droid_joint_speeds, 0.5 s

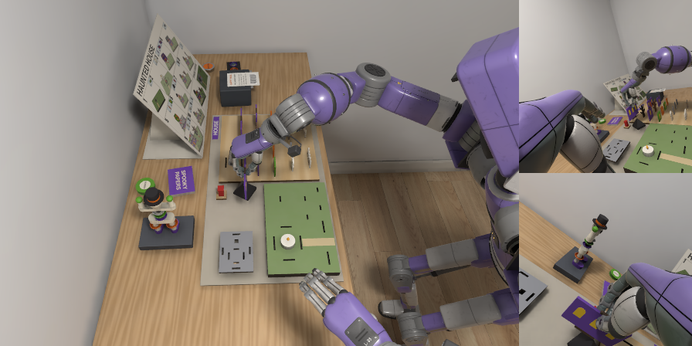R joints 130 30 -82 79 64 -74 47, 690 -111 142, 7 0 -100, 100 6 7, 0, tips 15 40 124, 23 55 125, 6 55 125, -10 42 56. L joints 111 82 -56 105 134 -54 -19, 498 248 230, 12 -57 -82, -70 53 -47, 96, tips 15 12 123, 21 -106 124, 4 -106 125, -13 -107 122. Torso joints 314. Base. Camera 629 485 887, 2 -62 -78, -100 -4 0

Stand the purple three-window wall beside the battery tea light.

[0.03, -0.31, -0.07, 0.34, -0.14, -0.25, 0.61, 1.00, 0.000, 0.000, 0.000, 0.000, 0.000, 0.000, 0.000, 0.000, 0.000, 0.000, 0.000, 0.000, 0.01, 0.00, 0.01, 0.00, 0.00, -0.01, 0.01, 0.00, 0.000, 0.000, 0.000, 0.000, 0.000, 0.000, 0.000, 0.000, 0.000, 0.000, 0.000, 0.000, -0.004, 0.000, 0.000, 0.000]
